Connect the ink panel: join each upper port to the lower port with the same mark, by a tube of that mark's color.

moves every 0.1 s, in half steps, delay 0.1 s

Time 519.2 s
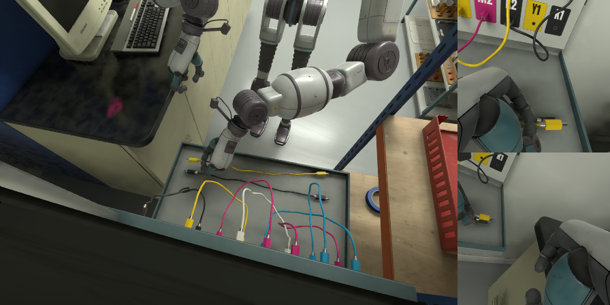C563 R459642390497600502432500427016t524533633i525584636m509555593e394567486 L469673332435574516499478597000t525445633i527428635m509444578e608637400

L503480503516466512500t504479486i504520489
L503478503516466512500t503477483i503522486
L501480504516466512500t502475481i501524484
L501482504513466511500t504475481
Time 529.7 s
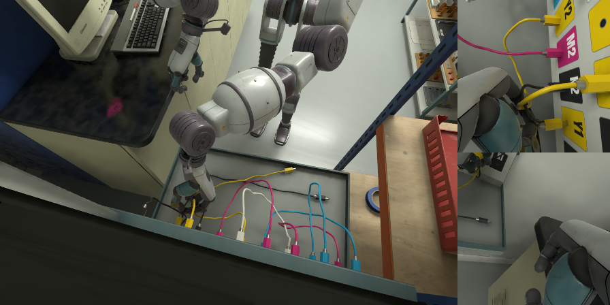C563 R458642390497600502432500427016t524533633i525584636m509555593e394567486 L458658285431558456433426506000t523445634i528428636m509443576e559612388

Lt503486491m500501502
L499502498
hold
hold
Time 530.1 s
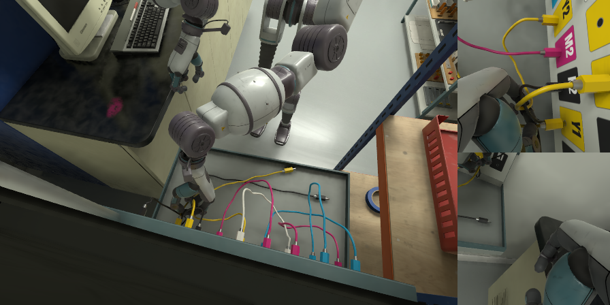C563 R458642390497600502432500427016t524533633i525584636m509555593e394567486 L458658285431558456433426506000t523445634i529428636m509444578e558611388

hold
hold
L498500494m500500501
L497500488
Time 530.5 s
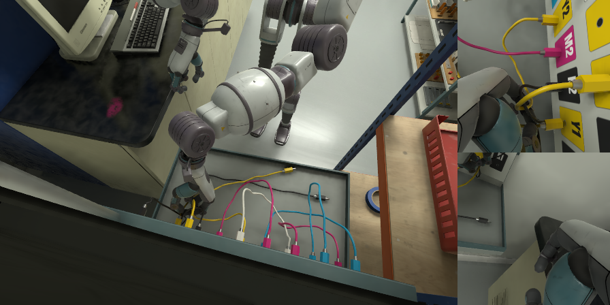C563 R458642390497600502432500427016t524533633i525584636m509555593e394567486 L458658284431558456433426506000t523445634i529428636m509444578e558611388

L496498487
L498500486
L498500484
L497498482t503484489i501515491
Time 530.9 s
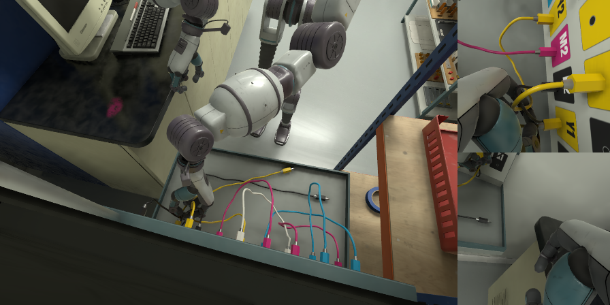C563 R458642390497600502432500427016t524533633i525584636m509555593e394567486 L457658282431558456433426506000t523445634i529428636m509444579e556609387

L497498480t504481488i502518490
L496500478t506479486i504520488
L494502479t507477484i505522486
L495500474t507475482i505524484
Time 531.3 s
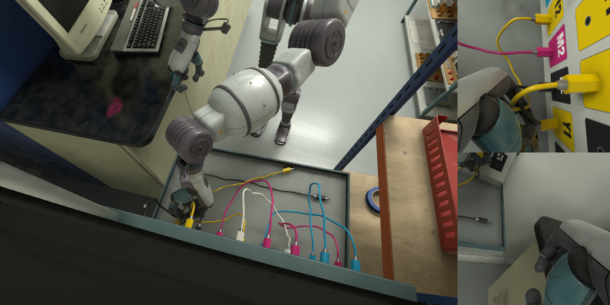C563 R459642390497600502432500427016t524533633i525584636m509555593e394567486 L457658281431558456433426506000t522445634i527428635m509444579e555607387

L494500472t508474481i506525484
L494500472
L494500472
hold
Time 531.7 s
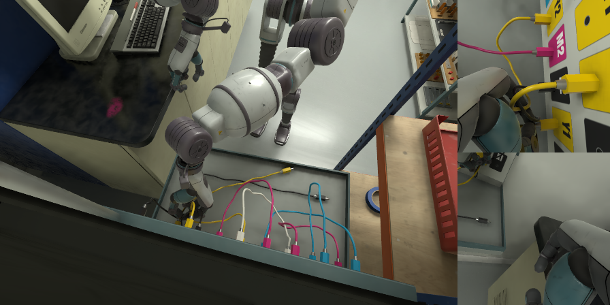C563 R459642391497600502432499427016t524533633i525584636m509555593e394567486 L457658281432558456433426505000t522444633i527428635m509444579e554606386

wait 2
L496500478
L498500484
L497500488
L498500494
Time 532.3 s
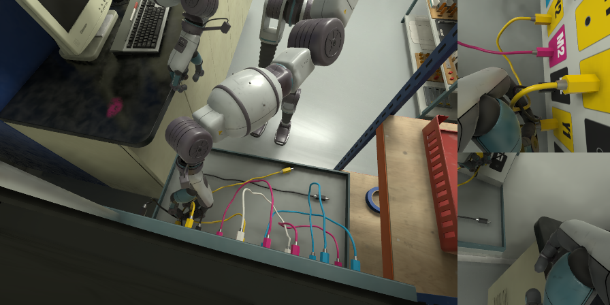C563 R459642390497600502432500427016t524533633i525584636m509555593e394567486 L457658281432558456433426505000t522444633i527428635m509444579e554607387

L499500498
L501502502t507475482
L501502504
L502502506t507474481
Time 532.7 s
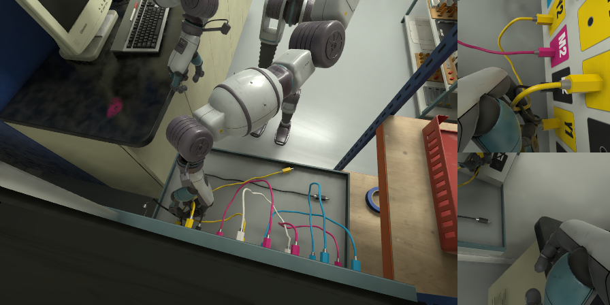C563 R459642390497600502432500427016t524533633i525584636m509555593e394567486 L457658282432558456433426506000t522445634i527428635m509444579e556609387

hold
Lt507477484i505522486m500500499
Lt506478485i504521487
Lt507476483i505523485
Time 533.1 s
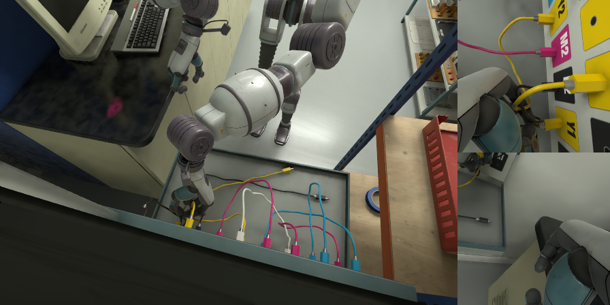C563 R459643390497600502432500427016t524533633i525584636m509555593e394567486 L457658283431558456433426506000t522445634i527428636m509444578e556609388

Lt507475482
Lt504485488i502516489m500501504
L500498500t502506497i500500497m500501507e506494490
L501498498t499521499i496489499m500501512e508490485
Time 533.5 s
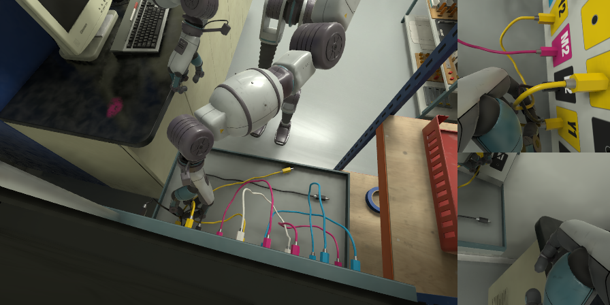C563 R459643390497600502432500427016t524533633i525584636m509555593e394567486 L457659283431558456433426506000t527446634i534429635m509445580e556610388

L502494493500500500500t497523501i492485501m500499509e508486485
Lt499517502i494486502m500500507e502494493
Lt500507500i495492500
Li497495500
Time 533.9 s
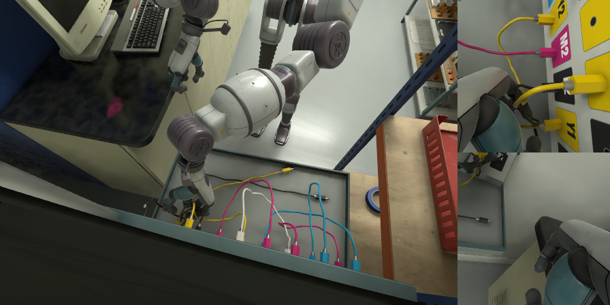C563 R459643390497600502432500427016t524533633i525584636m509555593e394567486 L457659283432558456433426506018t524468634i525414635m509445592e558608386

Li497498500
Li498500500
Lt500499501i498502500
Li498503499
Lt500499500i498503499
Li499503500
Rt500503500i501496500 L500498500i500502500
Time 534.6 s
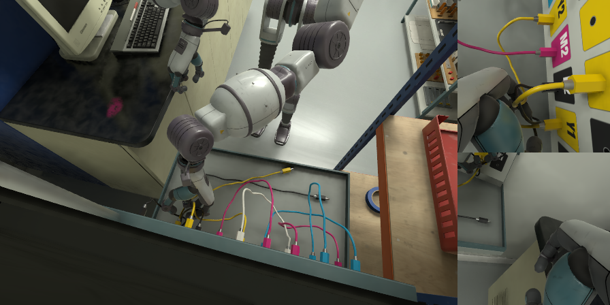C563 R458642390497600502432500427016t524533633i525584636m509555593e394567486 L457658283431558456433426506018t524467633i525414635m509445592e558608386

Rt500505500i501494500 L502494501i500502500
L508488506
Ri500497500 L513482511
L523472516499502498500
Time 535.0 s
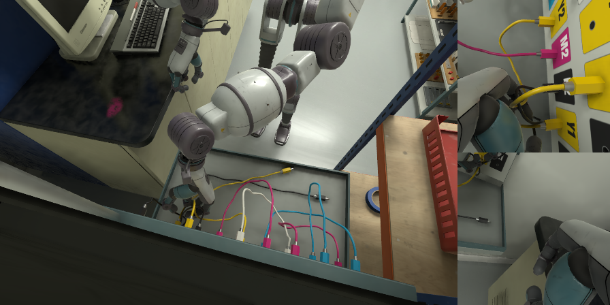C563 R458642390497600502432500427009t525537633i526578636m509555593e394567486 L458657283431558456433426506016t524467633i525416635m509445592e559609386

Rt500501500 L534456524499504496500
Rt499498500i500498499 L543440534497506497500
Rt500504498i501494497m500500498 L553430541496506495500e569526493
Rt500502500i500501500m499500500 L558422546496508495500e570520489
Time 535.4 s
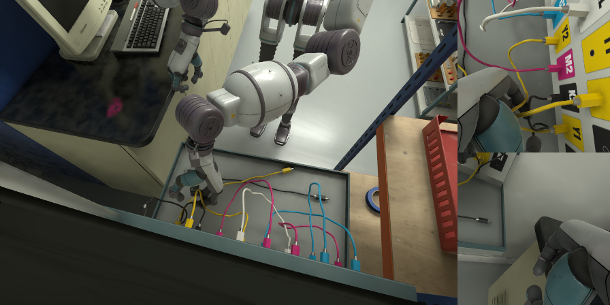C563 R458642390497600502432500427008t524537633i526576635m509554593e394567486 L466647289432559457432427509017t524467633i525415636m509445592e567614386

Ri500502501m500500501 L561418548496510495500e566514490
Rm500500501 L562428551498510492500e564516493
L564442557495512491500e565516495
R505504495499498498500 L566462565494516487500e573520501
